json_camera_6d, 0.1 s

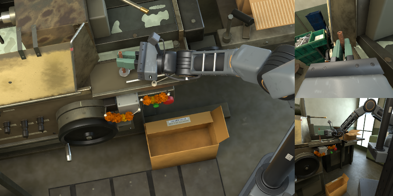R -73 -109 1388, -99 -7 8, 9 -92 38, 9. Camera 2188, -6 -39 -92
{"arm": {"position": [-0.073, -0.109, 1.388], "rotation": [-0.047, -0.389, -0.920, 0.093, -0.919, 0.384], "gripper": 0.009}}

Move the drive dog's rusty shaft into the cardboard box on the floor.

{"arm": {"position": [-0.073, -0.110, 1.386], "rotation": [-0.047, -0.388, -0.921, 0.094, -0.919, 0.382], "gripper": 0.000}}
